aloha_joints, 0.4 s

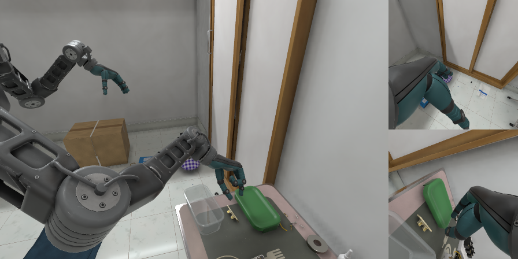R joints 37 44 -56 85 2 -81 40, 584 -418 91, -14 -63 -76, 98 -21 -1, 13, tips 15 27 125, 15 67 125, 6 43 75, -10 40 66. L joints 5 44 -3 142 43 -91 75, 429 209 308, 6 -53 -85, -91 -37 17, 96, tips 15 12 123, 21 -106 124, 4 -106 125, -13 -107 122. Torso joints 110. Base. Camera 222 -721 572, 50 73 -47, 82 -57 -2
[0.091, 0.768, -0.056, 2.476, 0.755, -1.584, 1.302, 1.00, 0.015, 0.012, 0.123, 0.021, -0.106, 0.124, 0.004, -0.106, 0.125, -0.013, -0.107, 0.122, 0.645, 0.761, -0.976, 1.492, 0.034, -1.419, 0.706, 0.13, 0.015, 0.027, 0.125, 0.015, 0.067, 0.125, 0.006, 0.043, 0.075, -0.010, 0.040, 0.066, 0.110, 0.000, 0.000, 0.000]

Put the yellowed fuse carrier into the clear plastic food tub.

[0.089, 0.768, -0.055, 2.477, 0.756, -1.584, 1.303, 1.00, 0.015, 0.012, 0.123, 0.021, -0.106, 0.124, 0.004, -0.106, 0.125, -0.013, -0.107, 0.122, 0.627, 0.763, -0.978, 1.474, 0.024, -1.393, 0.726, 0.11, 0.015, 0.031, 0.124, 0.015, 0.064, 0.125, 0.006, 0.044, 0.075, -0.010, 0.040, 0.066, 0.110, 0.000, 0.000, 0.000]
